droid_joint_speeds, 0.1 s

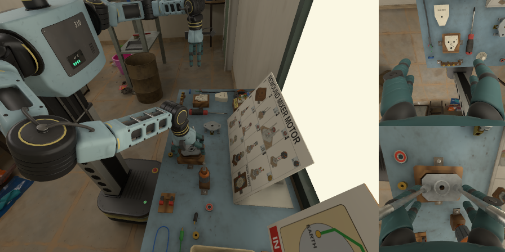R joints 71 39 -99 94 -109 59 -125, 491 -123 67, 13 16 -98, 99 7 15, 71, tips 19 -44 131, 19 44 130, -19 52 131, -19 -52 131. L joints 73 63 -69 102 -96 97 -53, 476 310 247, 0 0 -100, 0 -100 0, 112, tips 19 66 131, 19 -66 131, -19 -66 131, -19 66 131. Torso joints 778. Base. Camera 589 -543 619, -15 70 -70, 99 14 -7

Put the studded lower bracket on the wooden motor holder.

[-0.01, -0.02, 0.00, 0.00, -0.02, 0.00, 0.02, 0.50, 0.000, 0.000, 0.000, 0.000, 0.000, 0.000, 0.000, 0.000, 0.000, 0.000, 0.000, 0.000, 0.00, 0.00, 0.00, 0.00, 0.00, 0.00, 0.00, 0.00, 0.000, 0.000, 0.000, 0.000, 0.000, 0.000, 0.000, 0.000, 0.000, 0.000, 0.000, 0.000, 0.000, 0.000, 0.000, 0.00]
